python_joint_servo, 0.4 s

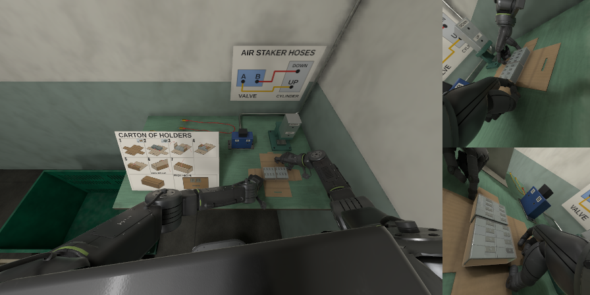R joints 15 32 -6 49 84 -56 -88, 483 -379 -1, 9 8 -99, 69 71 12, 24, tips 9 14 90, 13 65 92, 6 36 62, -8 34 56, -18 33 50. L joints 37 -10 -97 58 4 -41 60, 379 -210 4, 4 -4 -100, -73 68 -6, 0, tips 28 -66 79, 24 -90 103, 4 -34 54, -8 -32 49, -18 -32 46. Torso joints 881. Base. Camera 124 -11 740, 57 -7 -82, -12 -99 0
right.servo_j([0.265, 0.566, -0.103, 0.852, 1.471, -0.978, -1.540])
right.gripper.move(0.024)
right.move_thumb(0.009, 0.014, 0.090)
right.move_index(0.013, 0.065, 0.092)
right.move_middle(0.006, 0.036, 0.062)
right.move_ring(-0.008, 0.034, 0.056)
right.move_little(-0.018, 0.033, 0.050)
left.servo_j([0.649, -0.167, -1.690, 1.015, 0.073, -0.714, 1.051])
left.gripper.move(0.000)
left.move_thumb(0.028, -0.066, 0.079)
left.move_index(0.024, -0.090, 0.103)
left.move_middle(0.004, -0.034, 0.054)
left.move_ring(-0.008, -0.032, 0.049)
left.move_little(-0.018, -0.032, 0.046)
torso.move(0.881)
base.move(0.000, 0.000, 0.000)

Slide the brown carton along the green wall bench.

right.servo_j([0.109, 0.556, -0.117, 1.100, 1.416, -0.902, -1.380])
right.move_thumb(0.017, 0.014, 0.091)
right.move_middle(0.006, 0.036, 0.063)
right.move_ring(-0.008, 0.034, 0.055)
left.servo_j([0.576, -0.008, -1.623, 1.237, -0.002, -0.792, 1.006])
left.move_thumb(0.028, -0.065, 0.079)
left.move_index(0.024, -0.093, 0.102)
